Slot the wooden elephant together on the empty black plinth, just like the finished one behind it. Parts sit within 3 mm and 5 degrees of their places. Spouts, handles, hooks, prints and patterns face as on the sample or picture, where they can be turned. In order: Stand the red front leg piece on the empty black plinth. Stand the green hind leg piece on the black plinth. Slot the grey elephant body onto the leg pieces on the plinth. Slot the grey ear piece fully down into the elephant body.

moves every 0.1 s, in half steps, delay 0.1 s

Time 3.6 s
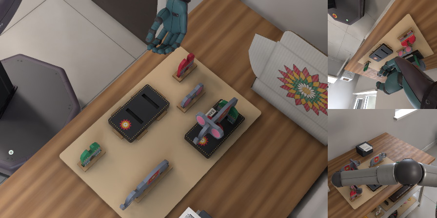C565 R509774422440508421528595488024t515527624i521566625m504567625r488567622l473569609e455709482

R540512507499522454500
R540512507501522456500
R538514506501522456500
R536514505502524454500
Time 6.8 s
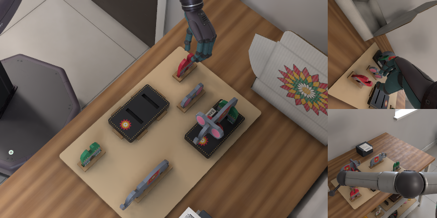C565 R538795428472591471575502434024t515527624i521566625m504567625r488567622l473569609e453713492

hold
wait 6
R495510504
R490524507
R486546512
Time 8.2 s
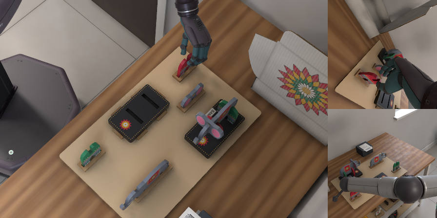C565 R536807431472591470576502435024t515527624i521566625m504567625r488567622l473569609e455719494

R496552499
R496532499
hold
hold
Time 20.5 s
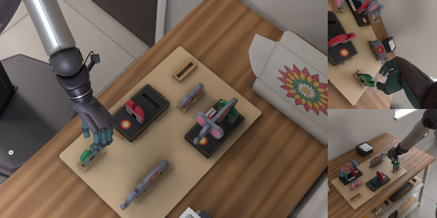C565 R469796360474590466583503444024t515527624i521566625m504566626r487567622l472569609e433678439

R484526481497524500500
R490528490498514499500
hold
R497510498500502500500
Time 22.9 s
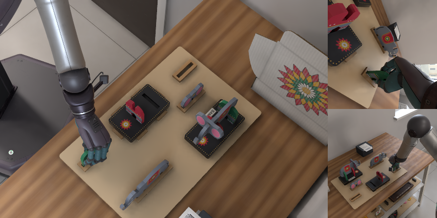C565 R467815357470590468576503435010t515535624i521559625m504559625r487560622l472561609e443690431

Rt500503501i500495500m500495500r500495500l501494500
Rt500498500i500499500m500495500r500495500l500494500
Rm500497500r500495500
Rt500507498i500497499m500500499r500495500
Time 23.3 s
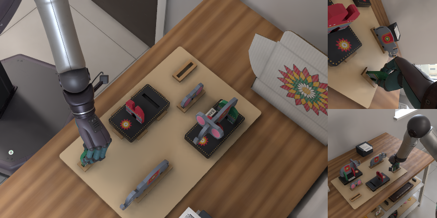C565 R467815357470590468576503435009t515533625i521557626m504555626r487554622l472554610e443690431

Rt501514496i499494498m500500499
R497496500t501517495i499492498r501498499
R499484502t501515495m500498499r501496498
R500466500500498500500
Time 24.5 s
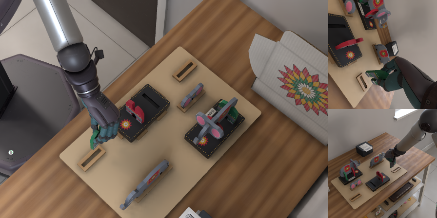C565 R476796367476588460592508462006t516536624i521557626m504556625r487553622l472553609e430677439

R541476551503450510500
R541476551503450510500
R541476551501450508500
R540476550501450508500
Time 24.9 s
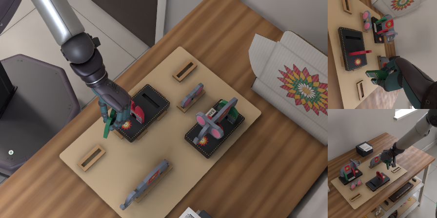C565 R483792375482588455598514490006t516536624i521557626m504556625r487553622l472553609e423673436

R541476549501450508500
R541476549502452511500
R540478550502452511500
R541478551503452510500e486500482
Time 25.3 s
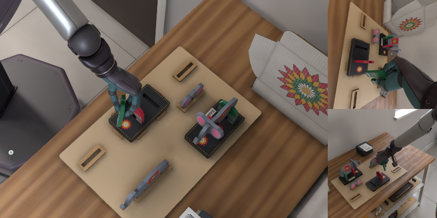C565 R490788383490587452596520517006t516536624i521557626m504556625r487553622l472553609e419672432

R540478550503450510500
R541476549501450508500
R541476549501450508500
R541478549503452510500
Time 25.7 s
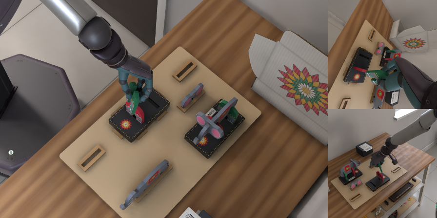C565 R498785391499587451587525543006t516536624i521557626m504556625r487553622l472553609e417672429

R541480549503452510500
R540488550503452510500
R538502549503450510500t498513496m500499500
R538522546503452510500
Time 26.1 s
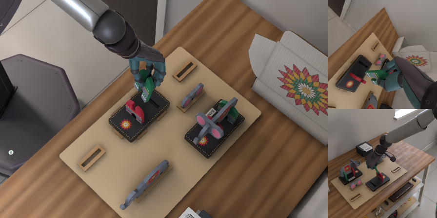C565 R505783399507588453570529565006t516536624i521557626m504556625r487553622l472553609e419674426

R531558539501460508500
R524590528501470506500
R514608518
R504608508
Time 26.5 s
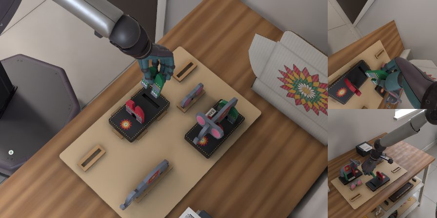C565 R510795404513589455555531577006t515536625i521557626m504556625r487553622l472553609e426681419

R500588503
R497566500
R497538500
R497518500
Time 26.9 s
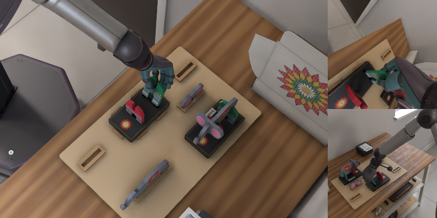C565 R510807404513589456555531578006t515536625i521557626m504556625r487553622l472553609e432688415

hold
hold
hold
Ri499491496
hold
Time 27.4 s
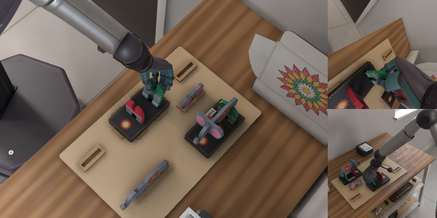C565 R510808405513589456555531578006t515536625i521557626m504556625r487553622l472553609e432688414

hold
hold
hold
R497504500500498503500
R498510503499496504500
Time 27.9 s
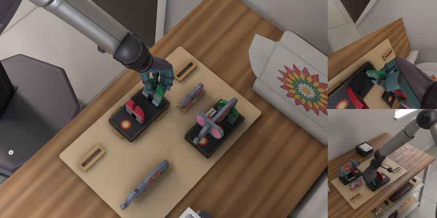C565 R510808404513589456555531578006t515536625i521557625m504556625r487553622l472553609e432688414

R498512503
R499510502500498503500
R500506500
R501504498498500499500
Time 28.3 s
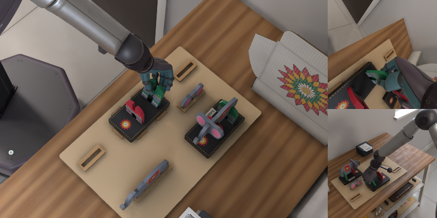C565 R510810405512589456553532579006t515536625i521557625m504556625r487553622l472553609e433690414

R500504500494500495500
R496504505492500491500
R497502508
R500500507
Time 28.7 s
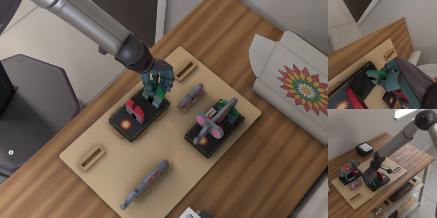C565 R511811405514587453553533578006t515536625i521557625m504556625r487553622l472553609e433689415

R499498502506500492500
R494500495515500486500
R485502486524500481500
R482502481530500477500
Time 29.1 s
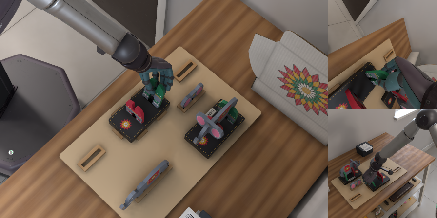C565 R510811405518588456555528579006t515536625i521557625m504556625r487553622l472553609e429691407

R482502481529502475500
R485502484525502477500
R488502489518502483500
R493502492510500490500
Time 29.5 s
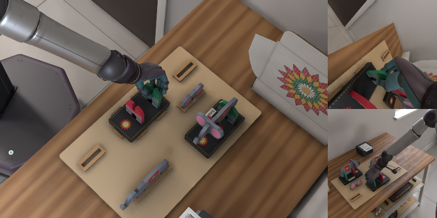C565 R508812403530591470558508581006t515536625i521557625m504556625r487553622l472553609e416700389

R497500498
hold
hold
hold
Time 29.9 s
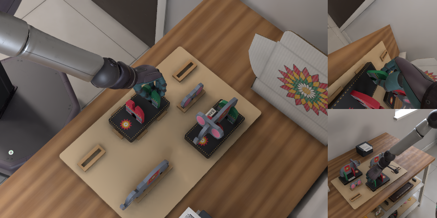C565 R508812402532591473558504581006t515536625i521557625m504556625r487553622l472553609e414702387

Rt499507498i500495499m500500499r500498499
Rt500499500i500499500m500499500r500499500
Rt500498500i500502500m500502500r500502500l500502500
Rt500496500i500504500m500505501r500505500l500505500
Rt500496499i500506499m500507500r501509499l500511500
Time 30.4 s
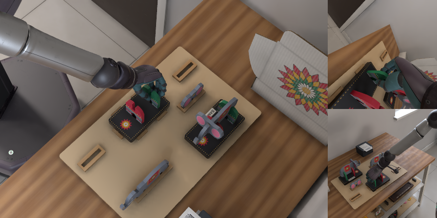C565 R508813402532591473558504581011t515533625i521559626m504558625r487555622l472556609e414702387

Ri500504500r500509500l500509500
Rt500499500r500506500l501507500
hold
R499492502t500497500i500503500m500503500r500504500l500504500
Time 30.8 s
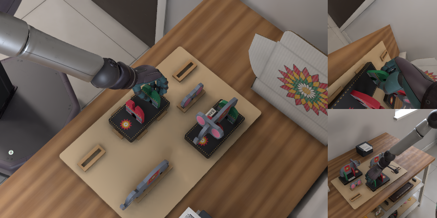C565 R508813402532591473558504581018t515530624i521563626m504563625r487564622l473565609e414702387

R499478502m500503500e498480513
R499454502e492464524
R498426499e485444536
R500414490500508500500
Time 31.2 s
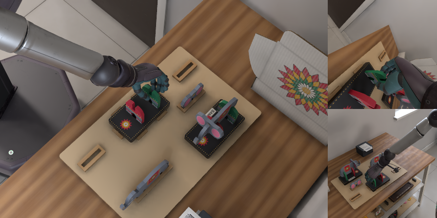C565 R508807402532591473558504581024t515527624i521566626m504566625r487567622l472568609e413697390

R501418473500522500500
R501440458501536498500
R503464447501544498500
R503484442501548498500
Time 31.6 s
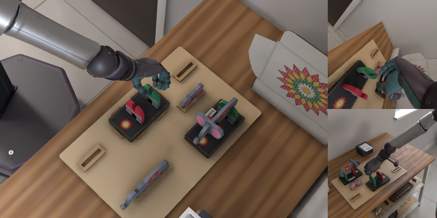C565 R508796397528591468570503571024t515527624i521566626m504566625r487567622l472568609e410689397

R503494440500548500500
R506498439500550500500
R504498438500550500500
R506498439498550499500
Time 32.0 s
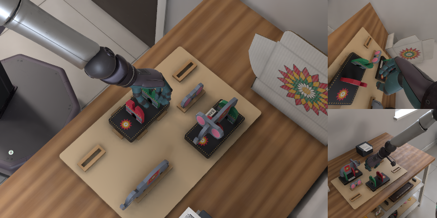C565 R509796386518591462587503549024t515527624i521566626m504566625r487567622l472568609e414686402

R504498438498550499500
R504498438498550499500
R504498438500550500500
R504498438500548500500
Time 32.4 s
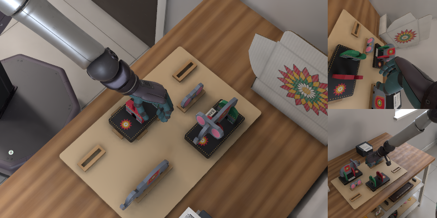C565 R509796376507591459597503523024t515527624i521566626m504566625r487567622l472568609e421684409

R504498438498548499500
R504498438498550499500
R504498438498550499500
R505498436498550499500
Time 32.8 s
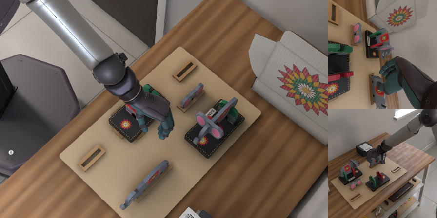C565 R509796366496591459600503496024t515527624i521566626m504566625r487567622l472568609e432685421

R505498436499550502500
R505498436499550502500
R505494436497548500500
R504494435498548499500e592592584
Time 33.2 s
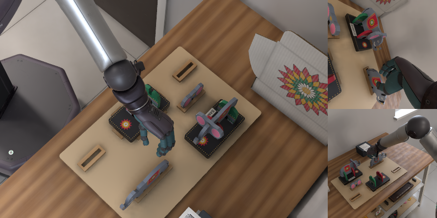C565 R510796355484591462595503468024t515527624i521566626m504566625r487567622l472568609e448693436

R504494435498548499500e585604570
R505498436498548499500e576612552
R506506442497544500500
R503516452497536500500
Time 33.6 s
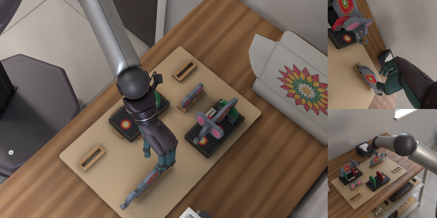C565 R511796345475591467583503444024t515527624i521566626m504566625r487567622l472568609e460709445

R501528468497524500500
R498530483498514499500
hold
hold
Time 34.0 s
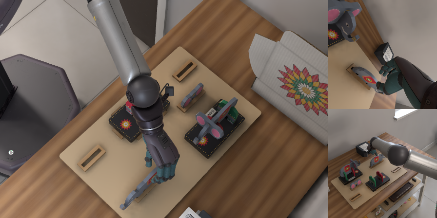C565 R511801342471591469576503436024t515527624i521566626m504566625r487567622l472568609e464719445

hold
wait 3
R497500498
hold
hold
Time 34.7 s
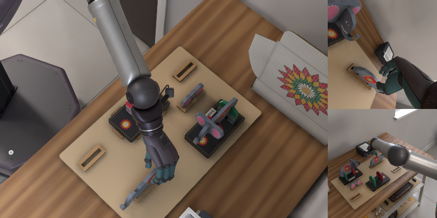C565 R511801341471591469576502435024t515527624i521566626m504566625r487567622l472568609e464719445

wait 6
R497508500
R496518499
R494536501
R496550499
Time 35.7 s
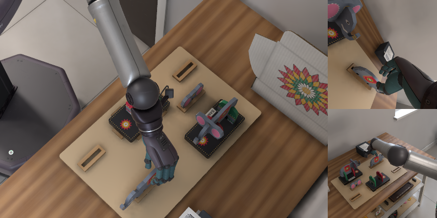C565 R511803341471591469576502435024t515527624i521566626m504566625r487567622l472568609e465720445

R496560502
R497562500t500504500i500497500m500497500r500496500l500497500
R497554500t500505499i500497499m500498499
R497542500t500503500i500497500m500497500
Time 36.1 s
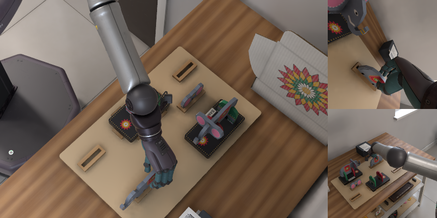C565 R510812341471591469576502435021t515529624i521564626m504565625r487565622l472567610e466725443

R497524500t501506499i500496499m500498500
Rt500500501i500500501m500499500
Rt500505499i500497499m500498499
Rt500502501i500496500m500495500r500495500l500494500
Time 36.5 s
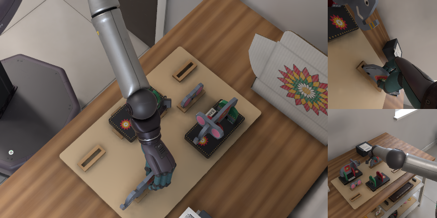C565 R510816341471591469576502435015t515533624i521562625m504562625r487563622l472566610e466727443

Rt500503500i500495500m500496500
Rt500502501m500496501r500494500l501494500
Rt500499500i500501500m500496500r500494500l501494500
Rm500495500r500494500l500494500
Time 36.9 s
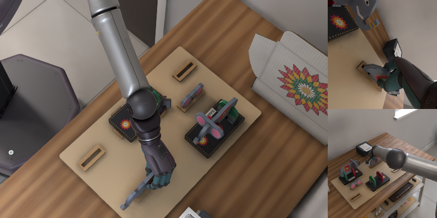C565 R510817341471591469576502435008t515535625i521558626m504558626r487557622l472559610e466727443

Rt500503499i500498499m500500499
Rt501512497i500494499m500500499
Rt502521493i499490497m500498498r501498499
R498496499t502523491i499489496m500495498r501495498
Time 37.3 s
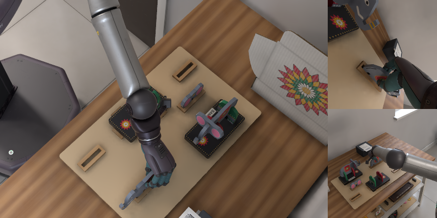C565 R510817341471591469576502435006t515536624i521556625m504556625r487554623l472554610e466727443

R498484499
R499466502t502521492m500495498
R497438518498500499500
R493418540497500498500e489448554
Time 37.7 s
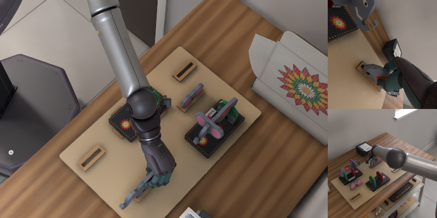C565 R510814341471591469576502436005t515536624i521556625m504556625r487554622l472554610e466724444

R486416575492498494500i500488495e481432588
R479422604490496490500e472426609
R476430625488496489500e461424624
R473432632488496489500e453432632
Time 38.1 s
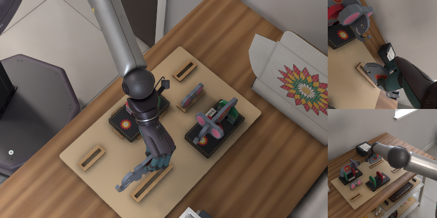C565 R509801353475590465577497437005t517536624i521557625m504555625r487552622l472554610e462711459

R473436635488496489500e445444636
R473436635488494489500e438458639
R473436635488494489500t499520492
R473442632488494489500
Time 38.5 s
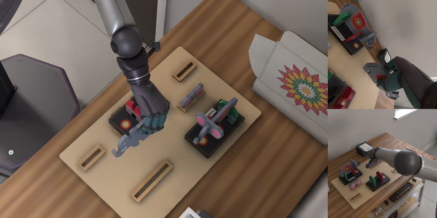C565 R505790375483589458579487440005t517536624i522557625m504555625r487552622l472554610e452703481

R475468622490496490500
R479500604492496491500
R485526569494498495500
R491538536
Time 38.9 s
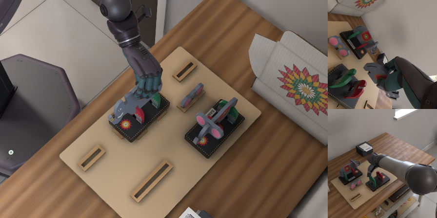C565 R502786394489587453579479443005t516536624i522557625m504555625r487552622l472554610e443705500

R493530512498500499500
hold
hold
hold
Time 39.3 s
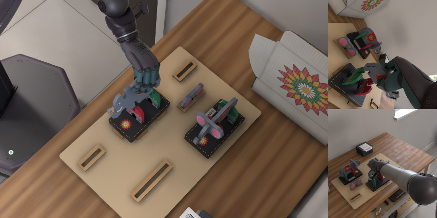C565 R502790397490587452579478443005t516536624i522557625m504555625r487552622l472554610e443707502

R498500499
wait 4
Rt498520492
hold
hold
R500502497505498506500
R502504497509496512500
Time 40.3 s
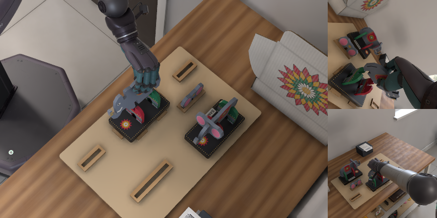C565 R502791397490587452579478443005t516536624i522557625m504555625r487552622l472554610e443707501

R502506497509494512500
R500508497
R498510499503498502500
R498512499
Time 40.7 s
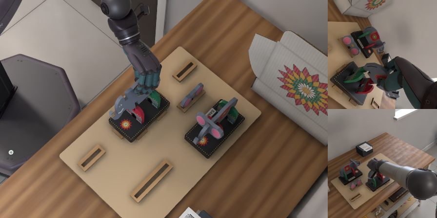C565 R502792397486588455582485445005t516536624i522557625m504555625r487552622l472554610e444704498

R498514499502502501500
R498516499503504502500
R498516499505506504500
R498518499506506505500
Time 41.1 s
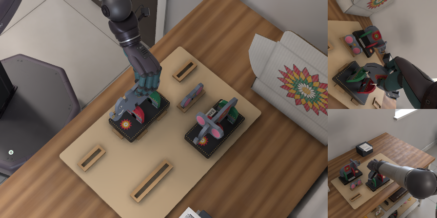C565 R502795397485589456581486443005t516536624i522557625m504555625r487552622l472554610e446707498

R497520498507504508500
R498526496507502508500
R499524494507502508500
R498520496507500508500
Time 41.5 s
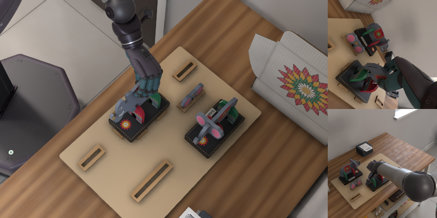C565 R503797397481589460580491441005t516536624i521557625m504555624r487552622l472554610e448709497

R496516495507498508500
R498514496510496507500
R499512494510496507500
R499510494508496509500t497520492i499487495r500498499
